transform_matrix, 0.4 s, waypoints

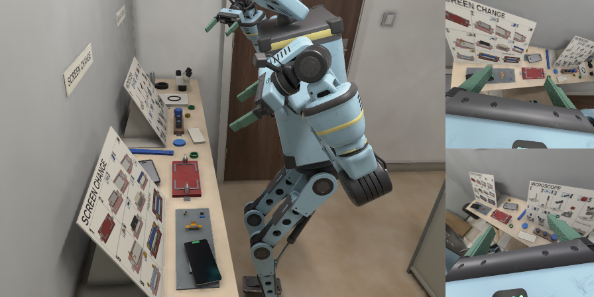R 327 -345 1223, 52 68 -52, 78 -62 -3, 110. L 202 435 1184, 70 -23 -67, -9 -97 24, 110. Base. Camera 198 1250 1518, 4 -88 -48, -100 -8 6
right matrix: 0.346 0.784 0.515 0.327 0.393 -0.620 0.679 -0.345 0.852 -0.033 -0.523 1.223; gripper: 0.110
left matrix: 0.707 -0.086 0.702 0.202 0.113 -0.966 -0.233 0.435 0.699 0.244 -0.673 1.184; gripper: 0.110
base: 0.000 0.000 0.000

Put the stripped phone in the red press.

right matrix: 0.346 0.784 0.515 0.327 0.395 -0.620 0.678 -0.342 0.851 -0.032 -0.524 1.224
left matrix: 0.706 -0.087 0.703 0.202 0.115 -0.965 -0.235 0.437 0.699 0.247 -0.672 1.183
base: 0.002 0.055 0.127
